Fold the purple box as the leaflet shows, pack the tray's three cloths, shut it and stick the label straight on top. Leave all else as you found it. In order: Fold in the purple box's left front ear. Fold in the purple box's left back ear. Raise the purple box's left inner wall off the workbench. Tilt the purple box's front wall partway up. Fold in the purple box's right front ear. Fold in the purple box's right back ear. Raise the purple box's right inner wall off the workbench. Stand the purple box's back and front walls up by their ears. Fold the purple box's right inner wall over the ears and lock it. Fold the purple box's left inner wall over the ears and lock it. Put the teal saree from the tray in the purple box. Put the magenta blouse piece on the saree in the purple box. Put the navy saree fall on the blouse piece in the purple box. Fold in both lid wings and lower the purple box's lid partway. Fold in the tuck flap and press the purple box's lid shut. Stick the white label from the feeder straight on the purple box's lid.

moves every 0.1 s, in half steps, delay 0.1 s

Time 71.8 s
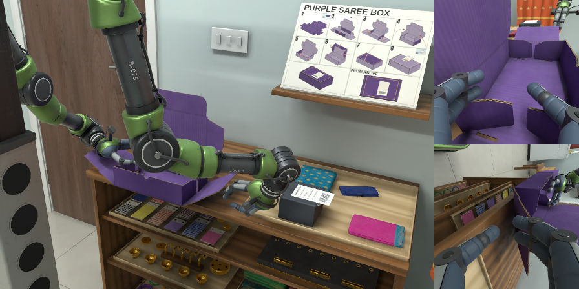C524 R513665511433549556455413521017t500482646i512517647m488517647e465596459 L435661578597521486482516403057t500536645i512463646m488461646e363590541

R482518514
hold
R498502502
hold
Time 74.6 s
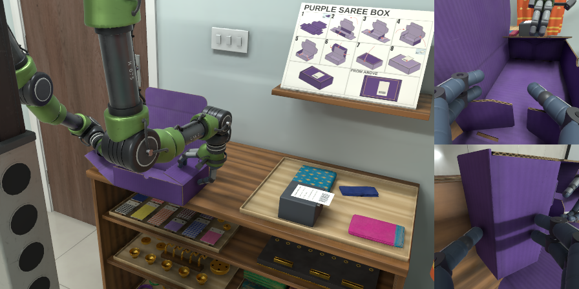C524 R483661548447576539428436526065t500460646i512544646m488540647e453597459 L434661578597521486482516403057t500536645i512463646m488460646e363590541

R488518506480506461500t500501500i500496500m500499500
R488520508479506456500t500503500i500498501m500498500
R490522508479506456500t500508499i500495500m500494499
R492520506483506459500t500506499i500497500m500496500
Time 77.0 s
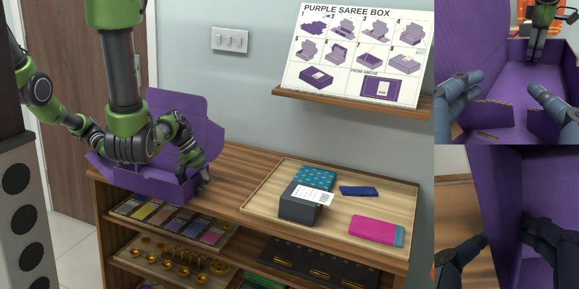C524 R484674548504599515410497544027t500480644i512525646m488523646e452597465 L434661578597521486482516403057t500536645i512463646m488460646e363590541

R507500495506498512500t500505499i500494499m500492499
R507500495505498513500t500505499i500493499
R510500494505498513500t500505499i500492498m500490498
R508500494506498512500t500506499i500491498m500488497
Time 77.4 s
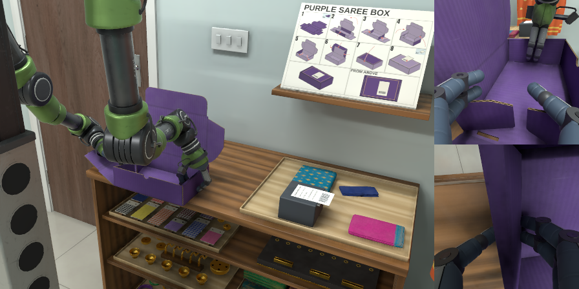C524 R485674548497598517410490543024t500483643i512525646m488523647e452597464 L434661578597521486482516403057t500536645i512463646m488461646e363590541

R507500495506498512500t500507498i500490497m500488496
R507500495504500509500i500489497m500486496
R507500495504500509500t500507498i500488497
R507498495505500507500t500507497i500487496m500485495
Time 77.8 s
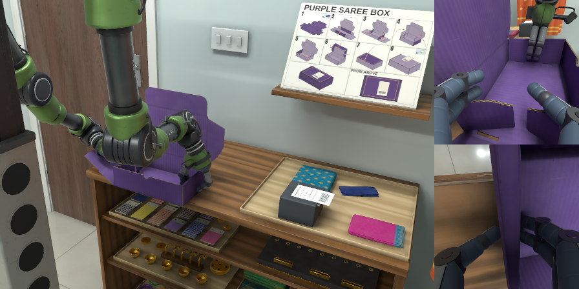C524 R485674547491598520411483542021t500485643i512524646m488523647e452597463 L434661578597521486482516403057t500536645i512463646m488461646e363590541

R507498495505498507500t500508497m500484495
R507498495503498507500i500486496m500483495
Rt500508497i500485495m500482494
R505498497501500504500t500509497
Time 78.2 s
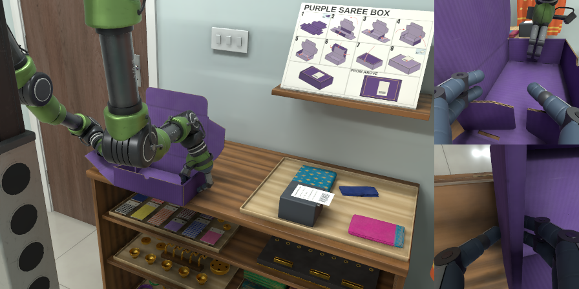C524 R486674547487597522411479541020t500486643i512524646m488523647e452597462 L434661578597521486482516403057t500536645i512463646m488461646e363590541

Rt500510496i500484495m500481493
R505498497503500505500
Rt500511495i500483494m500480492
hold
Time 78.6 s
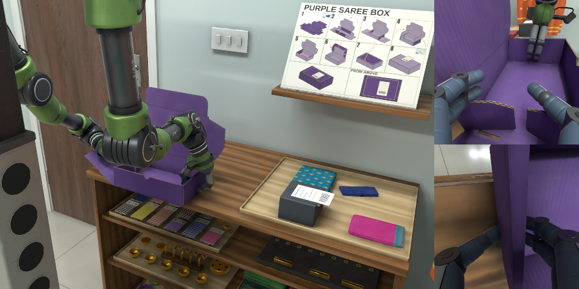C524 R486674547485596523412477541019t500486643i512523646m488522647e452597462 L434661578597521486482516403057t500536645i512463646m488461646e363590541

Rt500514495i500482494m500479493
hold
Rt500515494m500481492
Rt500516493i500484494m500481492
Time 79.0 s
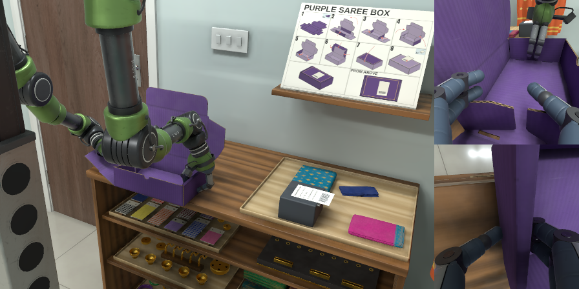C524 R486674547485596523412476540011t500488642i512517645m488516646e452597461 L434661578597521486482516403057t500536645i512463646m488461646e363590541

Rt500517492m500481492
hold
Rt500518492i500488495m500483493
hold
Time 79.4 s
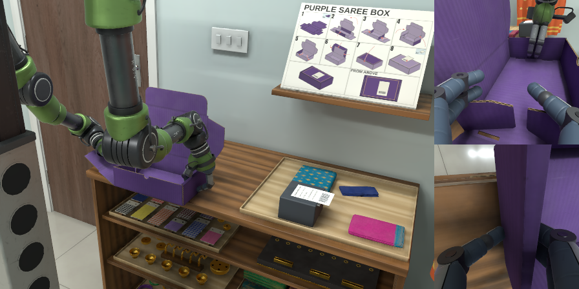C524 R486674547485596523412476540004t500491642i512512644m488512644e452597461 L434661578597521485482516403057t500536645i512463646m488461646e363590541

Rm500483493
Ri500487495
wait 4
R496496501496502491500t500514493i500490496m500486494
R494490501491502484500t500506498i500496499m500494498
R493460503490504481500t500499500i500501500m500501500
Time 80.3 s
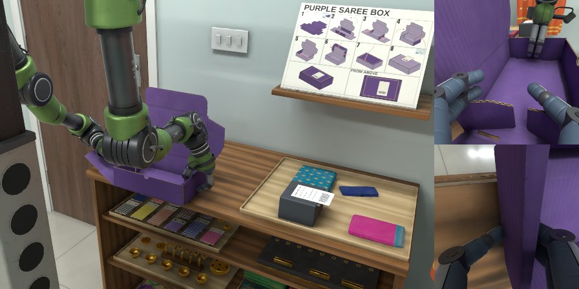C524 R486674547486596523412477541003t500491642i512512644m488512645e452597461 L434661578597521486482516403057t500536645i512463646m488461646e363590541

R496426501491502484500t500498500i500502500m500502500
R502402500492502490500t500497500i500503500m500503500
R509400496491502496500t500497500i500504500m500504500
R520428492483500504500t500492501i500506501m500507501
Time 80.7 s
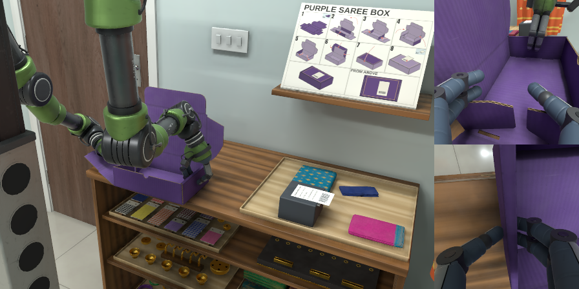C524 R486665547495598518411488543009t500487643i512514645m488514645e451597461 L434661578597521485482516403057t500536645i512463646m488461646e363590541

R529462488475500509500t500491502i500507501m500507501
R525490491477500509500t500491502m500506501
R514508493i500504501
R505516497
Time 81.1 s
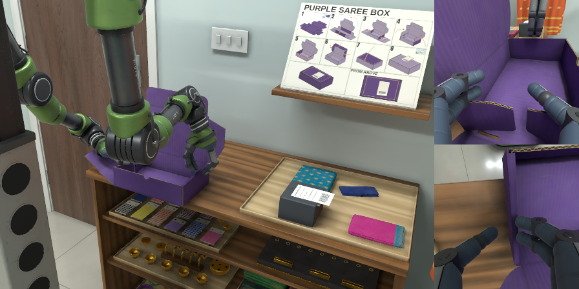C524 R490656545492599508411489544024t500479645i512520646m488520646e453597466 L434661578597521485482516403057t500536645i512463646m488461646e363590541

R500522498
R500524498m500501500
R500526498
R500526498i500501501
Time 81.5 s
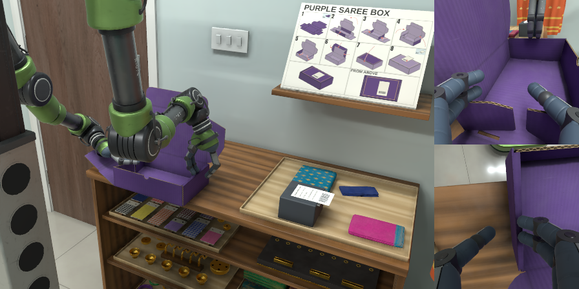C524 R490658545491599505411489545028t500477645i512522646m488522646e454597468 L434661578597521486482516403057t500536645i512463646m488461646e363590541

R500522498t500499500m500502501 L499506494
R501516496i500502502m500502502 L497496495499502504500
R503510497 L492484498504502509500
Ri500503503m500503503 L491464496511506513500
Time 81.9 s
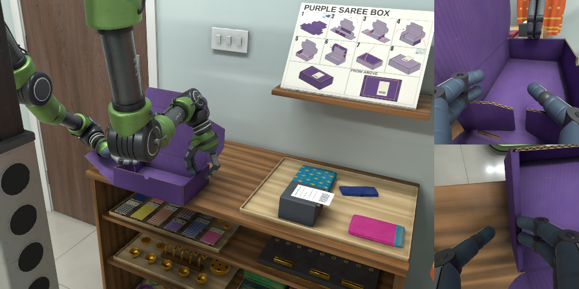C524 R490659545490599506411488544028t500476645i512522645m488521645e454596468 L434661578597521485482516403057t500536645i512463646m488461646e363590541

L491448494520508513500
Ri500503503 L495454493518508510500t500502500i500499500
Rm500503502 L497472493
R498512498i500503502
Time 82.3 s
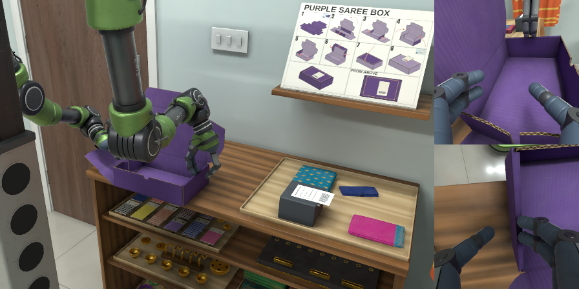C524 R490659545490599506411488544029t500476645i512522646m488522646e454597468 L432655577594530484477522405058t500538645i512463646m488462646e360594530

hold
Ri500503502
Rm500503502
L483492512510500492500t500492500i500508500m500508500
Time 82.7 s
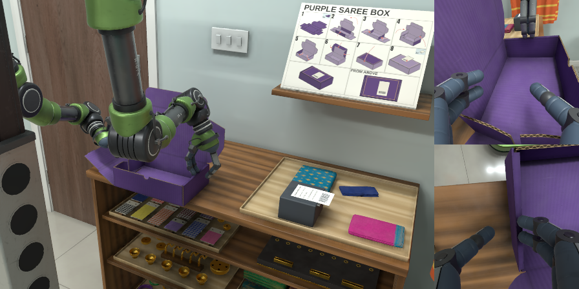C524 R490659545490599506411489545029t500476645i512522647m488522647e454597468 L432654577594531484476524406060t500539645i512463646m488462646e360594529

Ri500504502m500504502 L453482536527502480500t500488500i500512500m500512500
Rm500504501 L420470553546504471500t500488500m500512500
L397460556560504471500t500488500i500511500m500512500
L381456543570500479500t500488500i500511500m500512500
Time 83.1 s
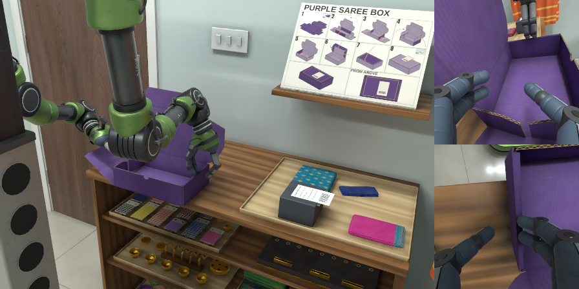C524 R490659545490599506411489545029t500476645i512522647m488522647e454597468 L427651581596524486478537410041t500530645i512472646m488471647e358594530

Rm500504501 L374456520578494491500t500494499i500504500m500505499
L372464501582488500500t500498500m500502500
Ri500505501 L372474485583482505500t500498500i500501500m500502500
Rm500505501 L374496477582482509500t500488496i500510497m500510497
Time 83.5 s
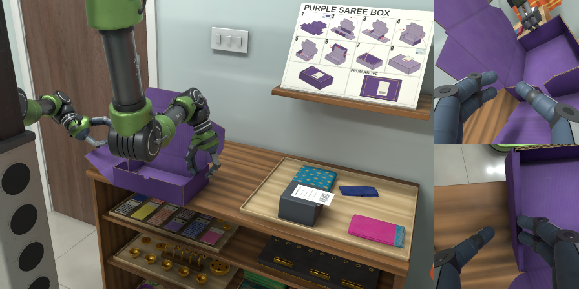C524 R490659545490599505411489545029t500476645i512522647m488522647e454597468 L407645587598519496483571432024t500520645i512479646m488480646e352597519

L380526477579488514500t500498500i500502500m500503500
Ri500505502 L394560480573498523500t500495498i500504499m500504499
L409588483563510529500t500490496i500508497m500509497
Ri500504502 L432604484554526533500t500500501i500500501m500500501
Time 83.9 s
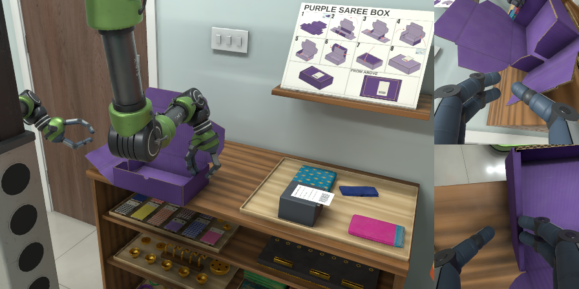C524 R490659545490599506411489545030t500476645i512523646m488524646e454597468 L388647585597523513483593467014t500515644i512483645m488485645e352598501

L457610484547544537500t500496499i500504499m500504499
L489596477543558537500t500509504i500495503m500493503
Rm500503502 L525568465542566532500
L540540462534558522500
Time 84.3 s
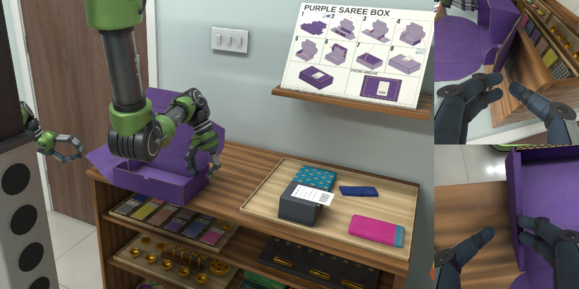C524 R490659545490599506411489545030t500476645i512523646m488523646e454597468 L379664582593537502463593500007t500511643i512487645m488488645e352598502

L533520471522538513500
Ri500504503 Lm500499500
hold
L500500498502502500500
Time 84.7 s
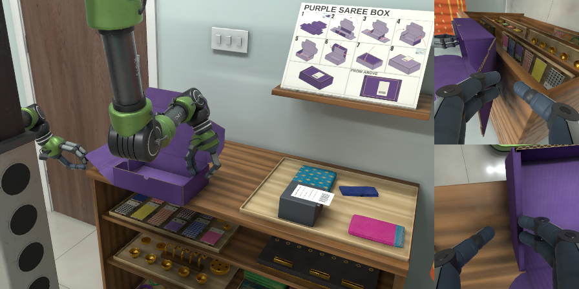C524 R490659545490599506411489545030t500476645i512523646m488523647e454597468 L384669577587546485457587524017t500518645i512483647m488483647e352598501

Ri500504502
hold
hold
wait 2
L502500500
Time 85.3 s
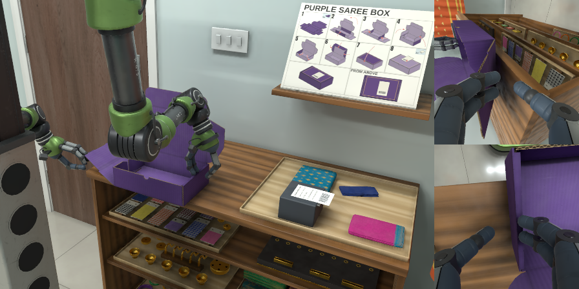C524 R490659545490599506411489545030t500476645i512523647m488523647e454597468 L384669577587547485458587525017t500518645i512483647m488483647e352598501

L504500501
hold
Rm500503501
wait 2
Ri500505501 L524488501499506494500t500504500i500496500m500496500
